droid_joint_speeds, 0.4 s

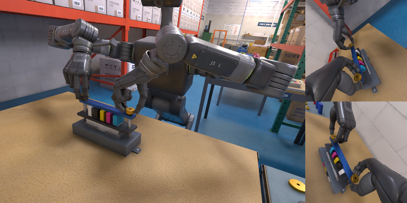R joints 112 47 -85 118 79 -70 43, 484 -104 942, 0 -1 -100, 85 53 -1, 28, tips 14 25 124, 24 68 125, 6 68 125, -9 42 57, -22 41 51. L joints 105 42 -79 99 112 -70 -27, 487 84 942, 0 1 -100, -10 99 1, 27, tips 16 -26 123, 25 -68 125, 6 -68 125, -10 -41 57, -22 -41 52. Torso joints 174. Base. Camera 884 333 1161, -84 -38 -38, -44 89 9

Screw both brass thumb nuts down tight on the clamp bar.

[-0.36, -0.09, 0.36, -0.63, 1.11, -0.09, -2.42, 0.70, 0.000, 0.000, 0.000, -0.003, 0.002, 0.000, 0.003, 0.001, 0.002, 0.001, -0.002, 0.018, -0.001, -0.002, 0.011, 0.40, 0.07, -0.42, 0.60, -1.13, 0.14, 2.48, 0.70, -0.003, 0.002, 0.003, -0.002, -0.004, 0.000, 0.000, -0.003, 0.001, 0.000, -0.001, 0.015, 0.000, 0.001, 0.014, 0.002, 0.000, 0.000, 0.000]
